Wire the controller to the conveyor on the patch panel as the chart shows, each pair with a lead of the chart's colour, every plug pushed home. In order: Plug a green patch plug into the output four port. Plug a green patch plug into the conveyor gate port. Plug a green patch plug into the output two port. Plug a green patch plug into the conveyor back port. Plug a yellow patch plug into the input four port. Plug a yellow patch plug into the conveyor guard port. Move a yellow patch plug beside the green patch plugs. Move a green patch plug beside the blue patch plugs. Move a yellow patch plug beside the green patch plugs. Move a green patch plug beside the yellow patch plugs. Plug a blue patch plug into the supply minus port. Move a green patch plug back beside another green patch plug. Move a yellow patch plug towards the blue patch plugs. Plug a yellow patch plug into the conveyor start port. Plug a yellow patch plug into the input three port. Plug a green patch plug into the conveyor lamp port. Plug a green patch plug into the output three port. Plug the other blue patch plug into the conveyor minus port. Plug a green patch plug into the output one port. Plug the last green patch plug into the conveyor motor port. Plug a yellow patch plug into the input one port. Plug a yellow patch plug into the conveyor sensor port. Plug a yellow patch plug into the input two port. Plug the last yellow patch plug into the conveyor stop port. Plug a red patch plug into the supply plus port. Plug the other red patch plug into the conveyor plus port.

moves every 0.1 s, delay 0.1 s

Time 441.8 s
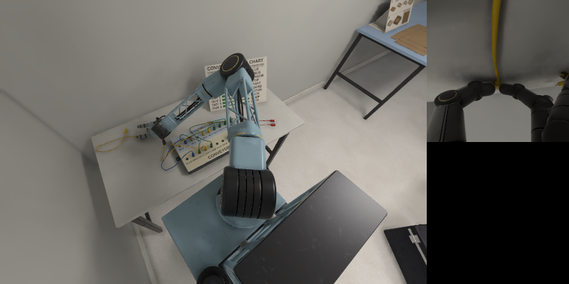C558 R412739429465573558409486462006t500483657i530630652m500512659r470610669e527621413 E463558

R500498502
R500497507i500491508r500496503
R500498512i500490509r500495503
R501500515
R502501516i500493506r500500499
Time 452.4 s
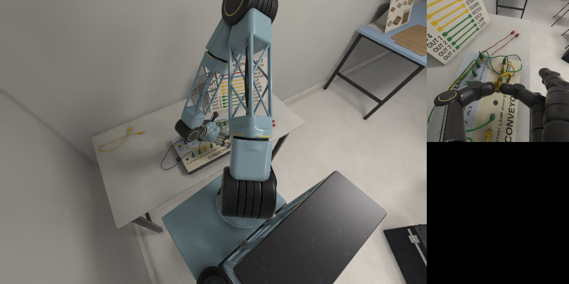C558 R512702395555568548566500425007t500482658i530594677m500513660r470593676e525556393 E463558

R488538490501499499500e478549528
R495544495m500488494r500501500e482552527
R498536498e487541518
R500521498t500509496m500486492r500501500
Rt500509495m500484491
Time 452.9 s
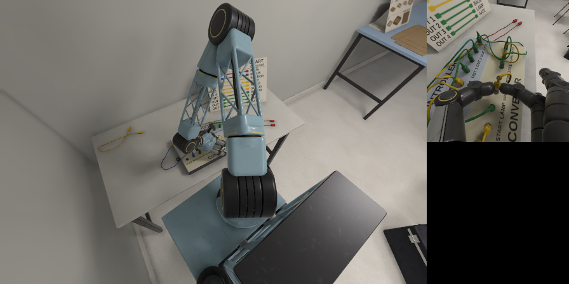C558 R510719392555567549566500425007t500482658i530594677m500513660r470594676e517577403 E463558

Rt500508496m500486493r500499500
Rt500506497m500488494
R500500500
Rr500501500
hold
R499500499500503500500
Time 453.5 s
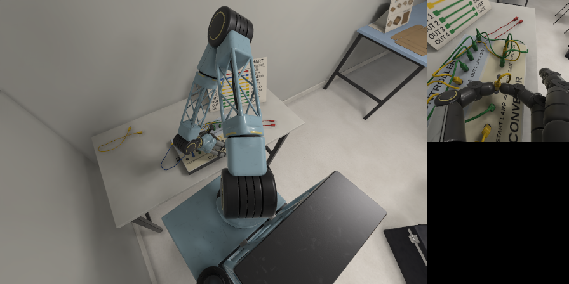C558 R510720392555568549567500425007t500482658i530594677m500513660r470594676e517577403 E463558

R498500500499507500500
R498501501498511499500
R498501501498515499500e505503502
R497501500498518499500
R497501501498519499500t500507497m500488493
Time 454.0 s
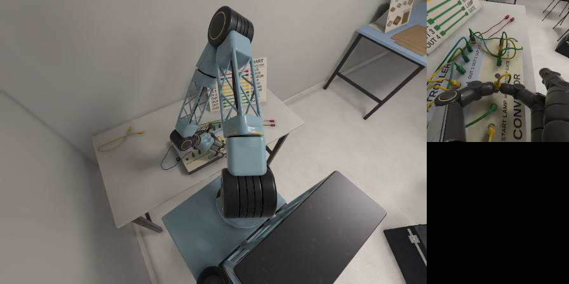C558 R509720392563568537552498415007t500482658i530594677m500513660r470594676e518578404 E463558

R497501501497518499500t500508496m500485492e509506502
R497501501497516499500t500509495m500484491
R499501501498512500500t500507496m500488493
R499501501499508500500t500508496m500486492
Rt500507497m500488494
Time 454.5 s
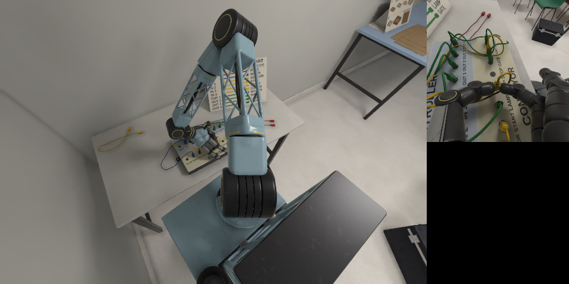C558 R508721392571568516527494404007t500482658i530594677m500513660r470594676e522580405 E463558

hold
R500500500500500500500
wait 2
R501500500
R502501501
R504502502
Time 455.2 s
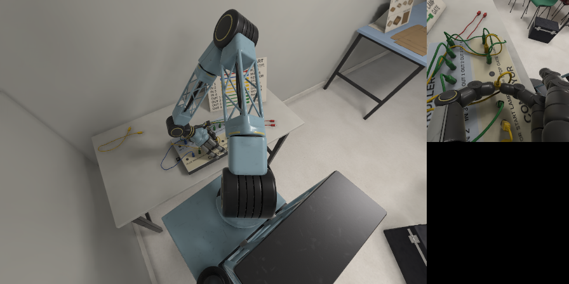C558 R508721392572568514525494403007t500482658i530594677m500513661r470594676e522580405 E463558

R504503503
R503504502
R501504500
R500504499e501505502
R500504500e501506502
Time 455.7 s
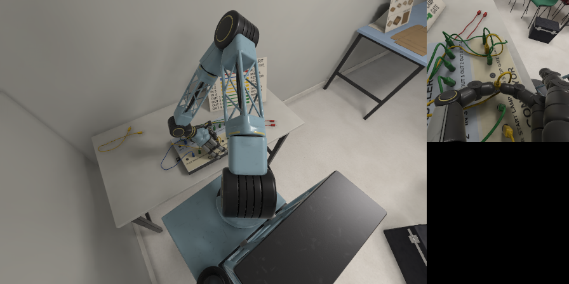C558 R509723392572568514525494403007t500482658i530594677m500513661r470594676e522581405 E463558

R500503500e501505502
R500502500
R500502500
R500503500
R500503500
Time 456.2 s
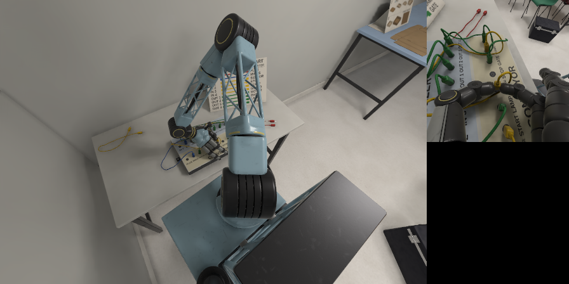C558 R509725393572568514525494403007t500482658i530594677m500513661r470594676e522583406 E463558

R500503500
R501503500t500508496m500487493
R501504500t500509495m500485491
R501504499t500511494m500482489
R501505499t500512494m500480488
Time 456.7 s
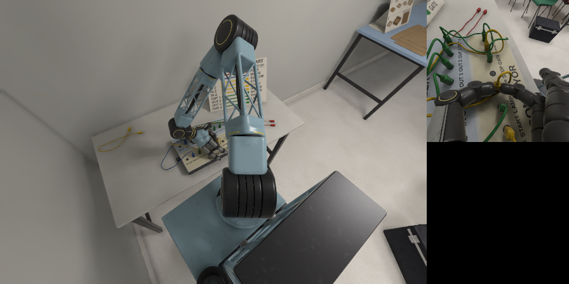C558 R509726393572568514525494403007t500483657i530594677m500513660r470594676e522584407 E463558

R501505499t500513493m500478487
R500499500t500514492m500476485
hold
hold
hold
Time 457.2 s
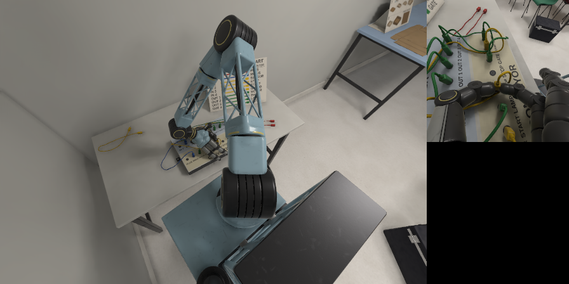C558 R509726392572568514525494403006t500483657i530594677m500512660r470594676e522584406 E463558

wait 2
R500502500
R500505500
R501508499
R501510499
R501511500
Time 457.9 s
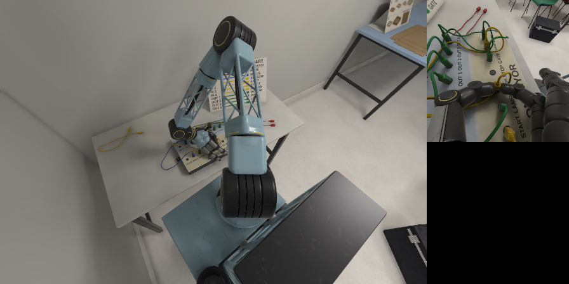C558 R509728392572568514525494403006t500483657i530594677m500512660r470596676e521586407 E463558

R501510500
hold
hold
hold
R501504500t500513494i500504498m500479488r500501500
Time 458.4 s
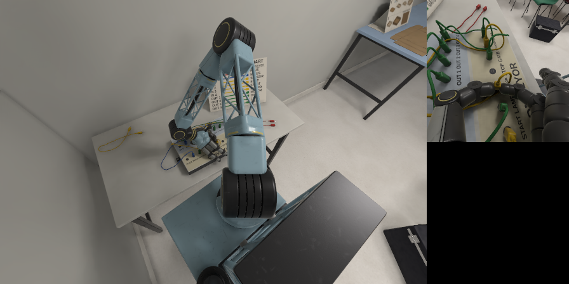C558 R509728393572568514525493403007t500483657i530594677m500512660r470597675e521586407 E463558

R501500500t500506497i500515492m500490494r500509495e503502501
Rt500498500i500524485m500503499r500515492e502502501
Rt500495501i500522486m500508500r500516490
R501500500t500494501i500516489m500509500r500516489
Rt500494502i500509493m500508501r500514489
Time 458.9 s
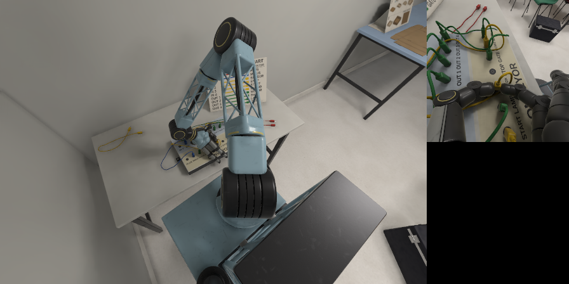C558 R509728392572568514525493403013t500480657i530617663m500517659r470613667e522586407 E463558

Rt500496501i500505495m500506501
Rt500499501i500502498m500501501
Rt500501500i500505496m500499500
R499498500t500499500i500505496m500499500
R497488499t500499500
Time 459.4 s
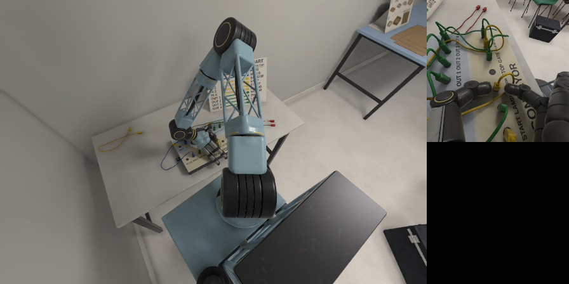C558 R509728392572568514525493403022t500477658i530623658m500522660r470624657e521586407 E463558

R492475499t500499500
R485459499500501500500e498467487
R478449500e501461484
R471447506499504502500e505462483
R465452512499507506500e508465483
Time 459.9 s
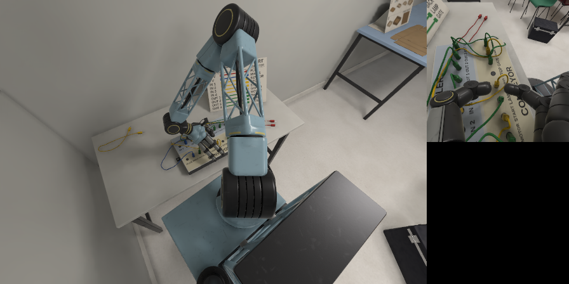C558 R502710392571569513524494403023t500476658i530624658m500522660r470624657e522569400 E463558

R458463518498510509500e508476488
R451474520498512511500e505490494
R446485518498515512500e501502501
R444493514499517513500e498509505
R443498512500519514500e497512507
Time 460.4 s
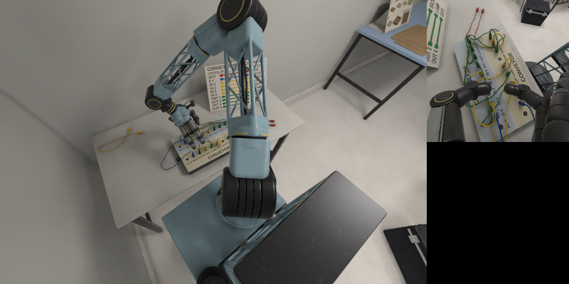C558 R477695400559581497504493400023t500476658i530623658m500522660r470624657e524564398 E463558

R444500510501520514500e497513507
R445500511502520515500e498512506
R445501511503519515500e498511505
R445502512504519515500e497510505
R445503512505520515500e496509504
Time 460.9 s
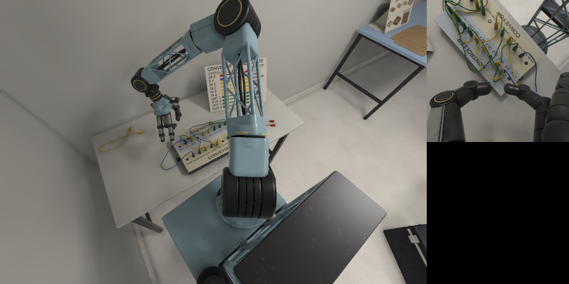C558 R448695405534593484472494404023t500476658i530623658m500522660r470624657e520570401 E463558

R446504513506520515500e495508503
R448506513507520515500e494507503
R448507514508520515500
R448507514508520515500
R448509513509520514500
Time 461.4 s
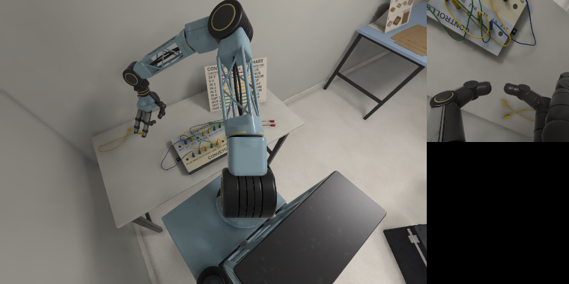C558 R420698412505599488441493420023t500476658i530623658m500522660r470624657e514573401 E463558

R448510513511520513500e475499496
R449512513512520512500
R450514513513520511500
R452516513513520510500
R453519512514519509500e447495482
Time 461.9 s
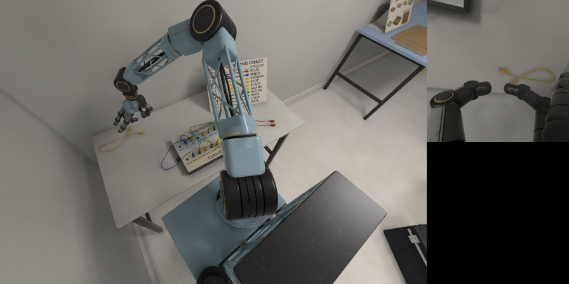C558 R393703419485599509418492444023t500476658i530623658m500522660r470624657e495571397 E463558

R455525512513517508500e443504482
R455531511512515506500e440513482
R460541509510511505500e442525485
R466550505508507503500e451535490
R477547503506504502500e463536494
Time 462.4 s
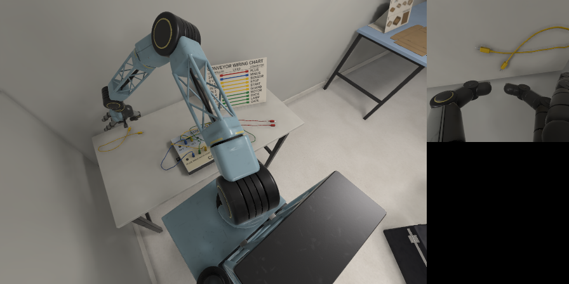C558 R371719425481593531406492466023t500476658i530623658m500522660r470624657e468581390 E463558

R485538502
R494522501
R498509501
hold
hold
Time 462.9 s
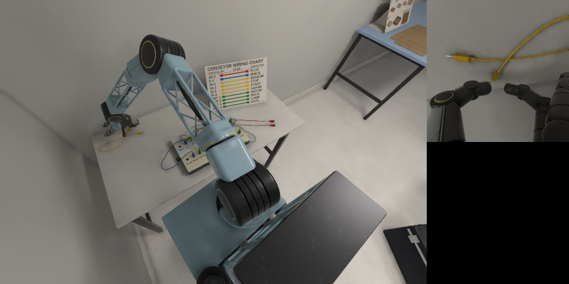C558 R365732425480592535406492468023t500476658i530623658m500522660r470624657e461589389 E463558

hold
R501504501505502502500
R501507501510504503500
R499509500513505504500
R499510501515506505500e478506486
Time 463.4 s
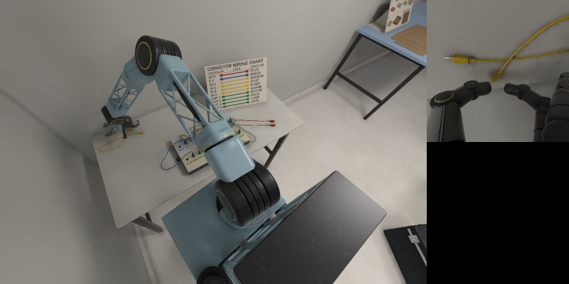C558 R365734426479588543405492471023t500476658i530623658m500522660r470624657e455588384 E463558

R500511502516506505500
R499510501515505504500
R498508501512504503500
R499507500507503502500
R501507500
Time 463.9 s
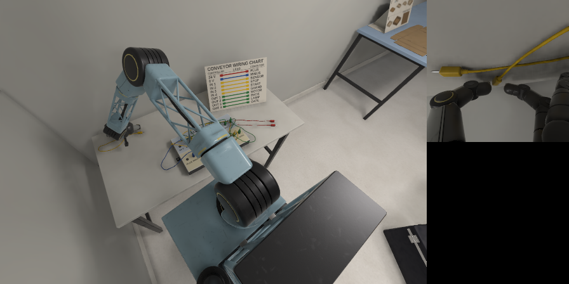C558 R364739427478574564403491477023t500476658i530623658m500522660r470624657e447594380 E463558

R501505501501500500500
R500505500t500503500i500501499m500498500
R500506500t500505500m500495500
hold
R500506499t500504500m500495500
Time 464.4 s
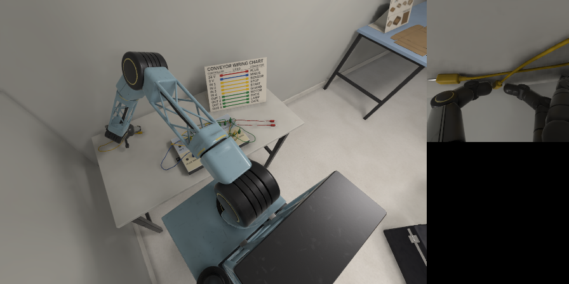C558 R364740427477573565403490478018t500478658i530625657m500519660r470624657e447596381 E463558

Rt500503500m500495500
Rm500495500
Rt500498500m500499499
Rt500504498i500498502m500491495r500496503
Rt500509495i500494505m500483490r500493506
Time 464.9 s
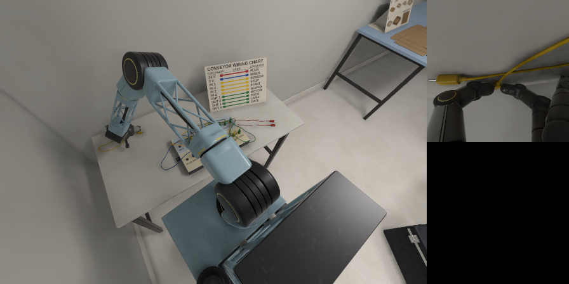C558 R364741427477573564403490478011t500481657i530625657m500515660r470624657e447596381 E463558

R500505499t500513493i500490508m500480487r500493506
R500505499501500498500i500491508m500482489r500492506
Rt500514493i500493506m500481489r500492506
Ri500493506r500492506
R501501500i500492506r500492505
